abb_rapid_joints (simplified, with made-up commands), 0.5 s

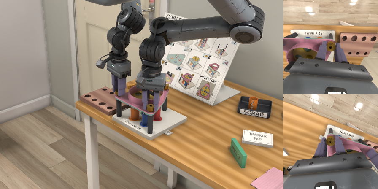R joints 49 20 -113 118 -77 -51 161, 136 -82 111, 0 -1 -100, -50 87 0, 28. L joints 70 4 -138 121 -54 -41 -168, 139 87 112, 0 0 -100, 17 99 0, 28. Torso joints 692. Base. Camera -777 -926 770, 64 63 -44, 70 -71 2
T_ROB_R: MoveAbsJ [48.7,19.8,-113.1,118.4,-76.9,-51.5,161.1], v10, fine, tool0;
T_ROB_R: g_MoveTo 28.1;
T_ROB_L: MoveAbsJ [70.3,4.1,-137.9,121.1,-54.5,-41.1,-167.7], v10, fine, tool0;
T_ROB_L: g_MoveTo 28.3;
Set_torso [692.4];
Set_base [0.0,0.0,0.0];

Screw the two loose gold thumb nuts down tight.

T_ROB_R: MoveAbsJ [47.9,20.2,-112.0,118.4,-77.8,-51.8,168.9], v10, fine, tool0;
T_ROB_R: g_MoveTo 43.4;
T_ROB_L: MoveAbsJ [73.9,-0.5,-142.0,121.7,-50.0,-39.2,-172.6], v40, fine, tool0;
T_ROB_L: g_MoveTo 43.5;
Set_torso [691.6];
Set_base [0.0,0.1,0.0];
